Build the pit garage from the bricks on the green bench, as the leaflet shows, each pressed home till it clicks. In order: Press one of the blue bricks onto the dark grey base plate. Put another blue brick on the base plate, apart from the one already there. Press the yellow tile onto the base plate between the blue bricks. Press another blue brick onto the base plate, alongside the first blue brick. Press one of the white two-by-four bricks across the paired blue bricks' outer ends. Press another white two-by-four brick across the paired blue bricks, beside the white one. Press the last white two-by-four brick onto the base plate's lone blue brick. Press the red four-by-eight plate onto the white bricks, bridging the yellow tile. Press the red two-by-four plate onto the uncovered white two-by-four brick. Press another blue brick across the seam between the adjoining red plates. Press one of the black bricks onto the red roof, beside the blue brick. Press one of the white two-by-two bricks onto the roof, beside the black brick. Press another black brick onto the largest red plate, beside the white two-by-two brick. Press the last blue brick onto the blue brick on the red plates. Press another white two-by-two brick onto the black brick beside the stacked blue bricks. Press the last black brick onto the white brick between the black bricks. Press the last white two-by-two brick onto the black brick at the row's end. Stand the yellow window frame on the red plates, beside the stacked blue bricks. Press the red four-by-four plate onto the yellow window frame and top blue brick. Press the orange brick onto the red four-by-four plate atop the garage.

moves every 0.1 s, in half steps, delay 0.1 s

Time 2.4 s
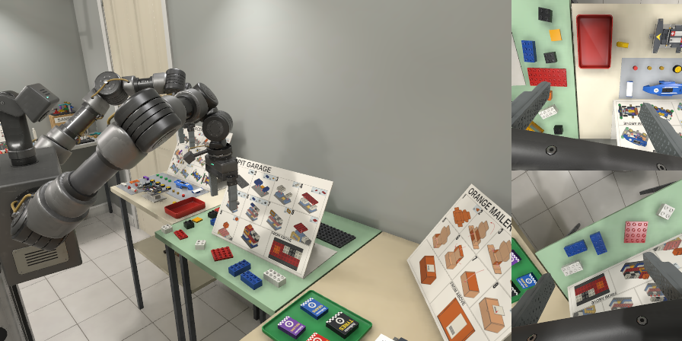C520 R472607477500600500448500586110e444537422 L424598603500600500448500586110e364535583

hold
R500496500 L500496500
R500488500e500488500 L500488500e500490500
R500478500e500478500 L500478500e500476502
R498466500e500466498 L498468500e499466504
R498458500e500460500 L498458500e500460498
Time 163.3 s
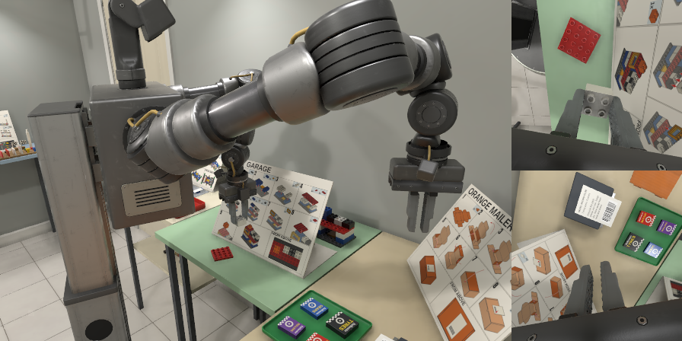C520 R567586384500600500403500525011e521508346 L483635498500600500586500551030e499536548

B502500441
B501500448
L499500502 B501500455
R499498504 B501500462
B501500470
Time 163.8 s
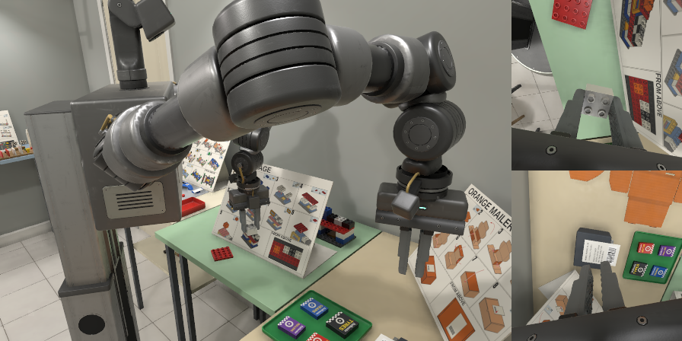C520 R551586357500600500410500543011e499508327 L491635484500600500594500533030e516536531

B501500478
R502500502 B501500486
R502500502 L500500502
hold
hold
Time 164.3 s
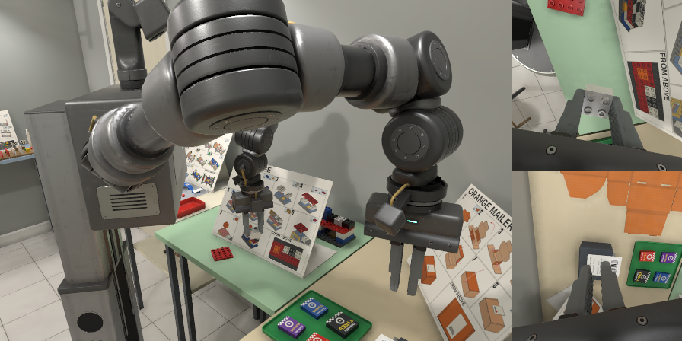C520 R547586351500600500412500547011e494508324 L493635481500600500596500529030e520536526

hold
hold
hold
L525488493500498500500
L552478486500496500500
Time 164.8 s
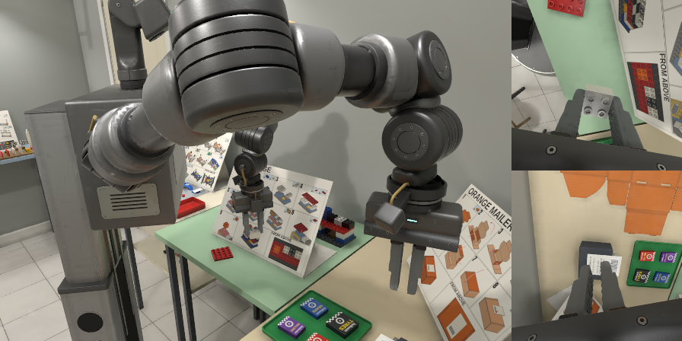C520 R547586351500600500412500547011e494508324 L494634480500600500596500529030e520535527

L579474479500492500500
L598476473500490500500
L612478468498490500500
L618482467498490498500e498484482
L620484467500488498500e500486466
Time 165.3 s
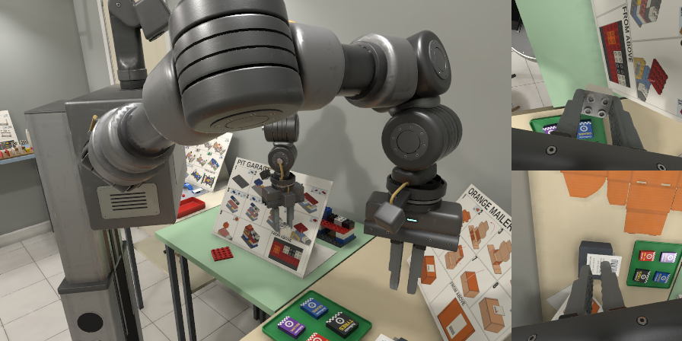C520 R548586351500600500412500547011e494508324 L521628473499600500593501537030e519530527

L618484469500488498500e501496456
L619486479500488498500e501502456
L619490495500488498500e499500456
L612492528500490498500
L602492560500490498500
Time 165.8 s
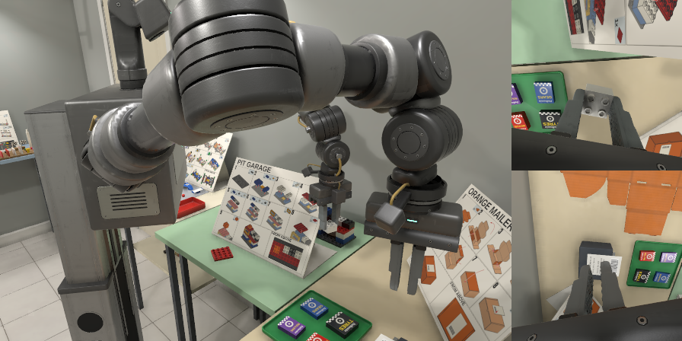C520 R548586351500600500412500547011e494508324 L552625470499600500588501547030e519530517

L593494583500488498500
L587498590500488498500
L586500594500488498500
L580502593500490498500
L555506603500490498500
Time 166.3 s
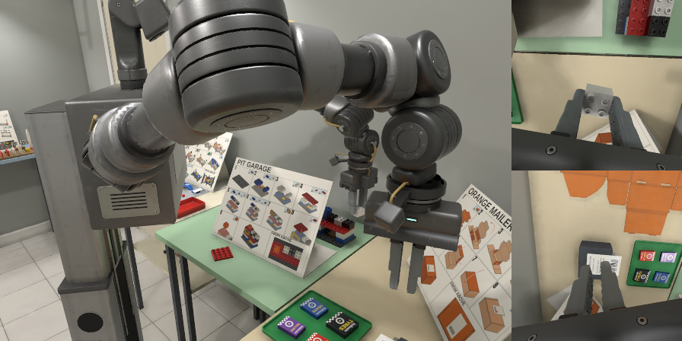C520 R548586351500600500412500547011e494508324 L575624494500600499583501556030e520535518

L522510611502488500500
L483516615502488500500
L451522611500488500500
L440532604498490500500
L443542594500490500500
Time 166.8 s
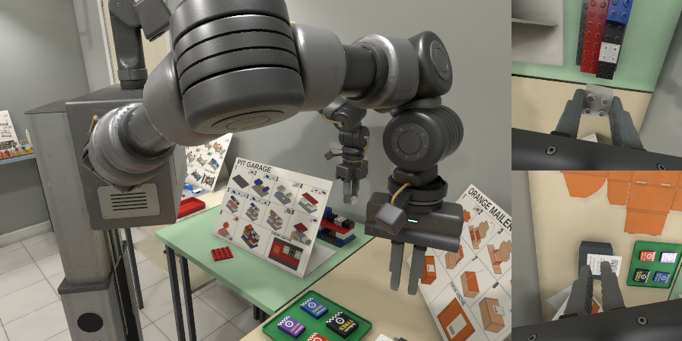C520 R547586351500600500412500547011e494508324 L570629523500600500577500564030e517536545

L456550568500492500500
L473552541500494500500
L488540519
L495522506
L498508502
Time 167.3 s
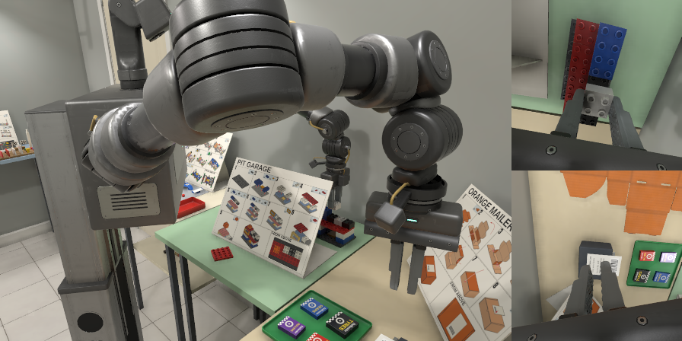C520 R548586351500600500412500547011e494508324 L564640533500600500574500567030e514542557

hold
hold
L500500500
L500502500
L498508502500500502500
L496516504
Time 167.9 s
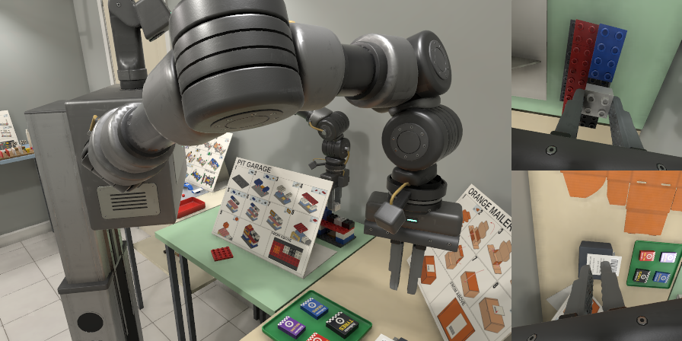C520 R548586351500600500412500547011e494508324 L564641533500600500574500567030e514543557

L498526504
L498530504
L500524502
L500516500
L498514500
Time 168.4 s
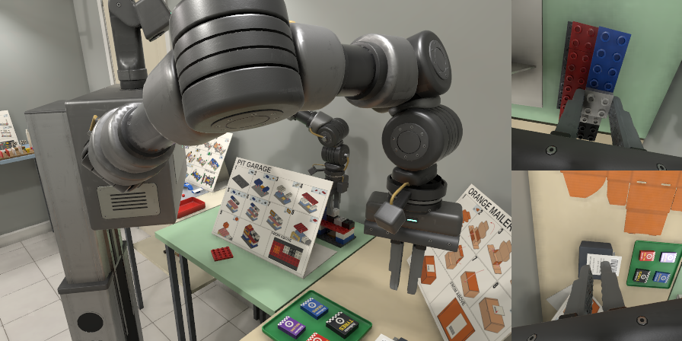C520 R548586351500600500412500547011e494508324 L563647534499600500574501567030e514547556

L498518500
L498518500
hold
L498508500
L498502500
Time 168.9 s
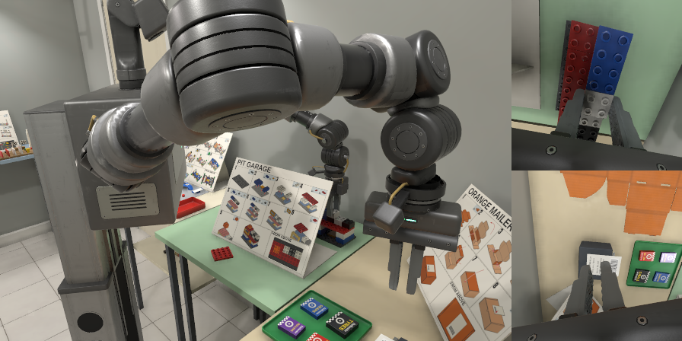C520 R547586351500600500412500547011e494508324 L563648534500600500574500567030e514548556

hold
hold
hold
L498502500500500502511
hold
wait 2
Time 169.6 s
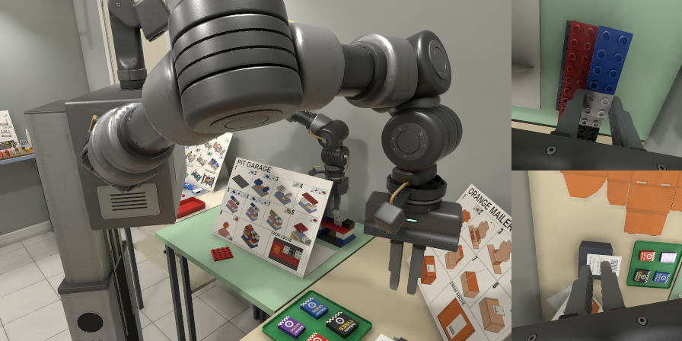C520 R547586351500600500412500547011e494508324 L563648534500600500574500567039e514548556

hold
hold
L500482500
L500454500
L486442519500490498500e484452534
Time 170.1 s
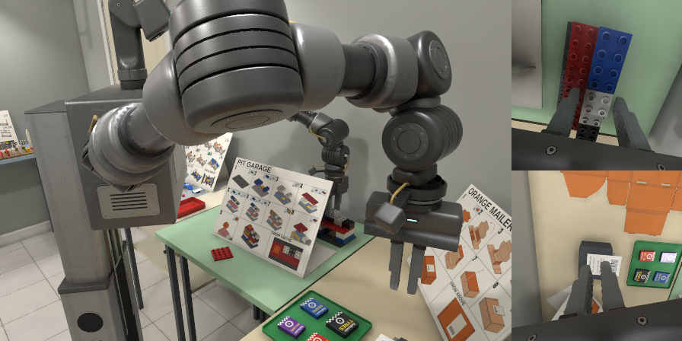C520 R548586351500600500412500547011e494508324 L563644534499600500574501567041e514545557

L460450552500472500500
L439468582500458500500
L429486597500450500500
L422504604500448502500
L422512604500446502500e425506594
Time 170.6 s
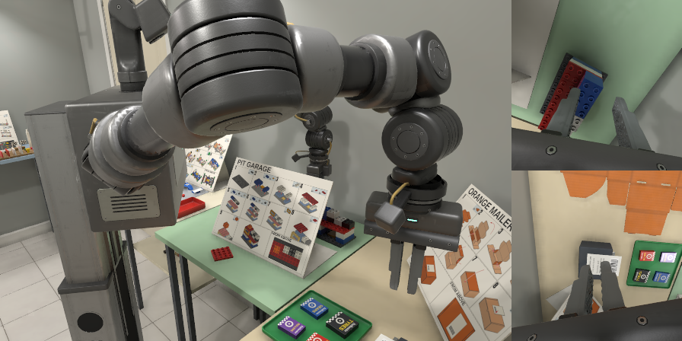C520 R547586351500600500411500547011e494508324 L548637555500600500544500590041e500540580

L422516602500446500500e420510588
L422518600500448500500e417512579
L420522602500448500500e416514569
L422524604500448500500
L424526604500446500500
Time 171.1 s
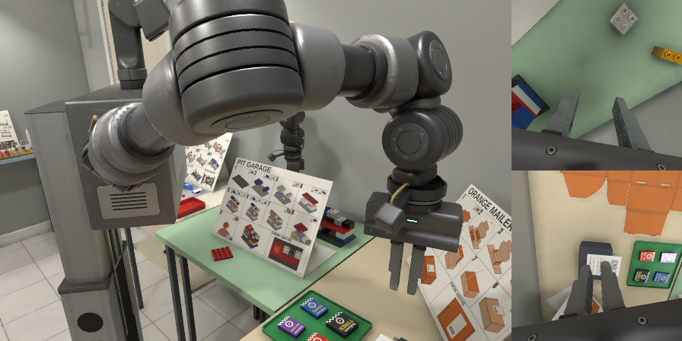C520 R547586351500600500412500547011e494507324 L527642582500600500496500600041e477543601

L428528605500446502500
L434528607500448502500
L439532610500448500500
L444534606502450500500
L448538603502452500500e460514514
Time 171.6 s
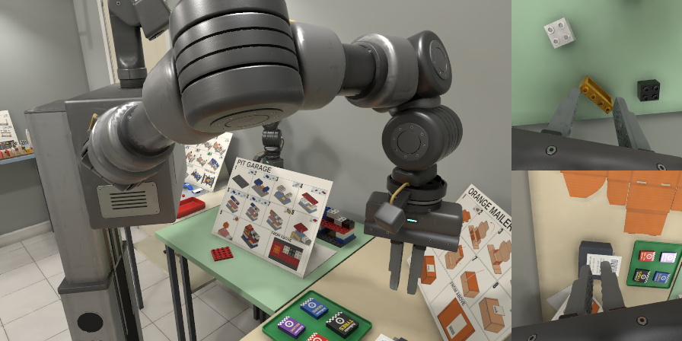C520 R547586351500600500412500547011e494507324 L510650610499600500450500587041e458549611

L458538586500458500500
L471538563500468500500
L480530538502480500500
hold
L498502504
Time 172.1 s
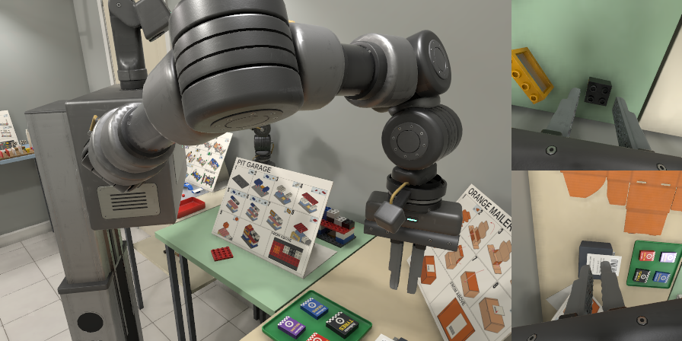C520 R548586351500600500412500547011e494508324 L502658625499600500430499571041e455552612

hold
hold
L502524500
L502546500
L500540500
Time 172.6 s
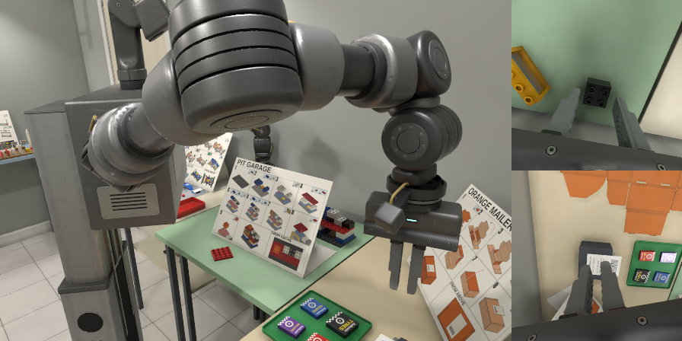C520 R547586351500600500412500547011e494508324 L502663625499600500430499572041e457555611

L502518500500500498460
L500504500500500498460
L498498500500500500462
hold
L500496498
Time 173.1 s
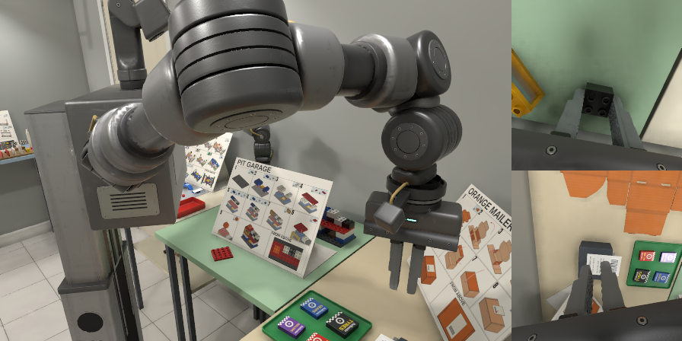C520 R547586351500600500412500547011e494508324 L503665625500600500430500572030e457556610

L503474492500506500500
L510446483500512500500
L525434454500524500500
L539436424500536500500e516464498
L551446403500544500500e537464490
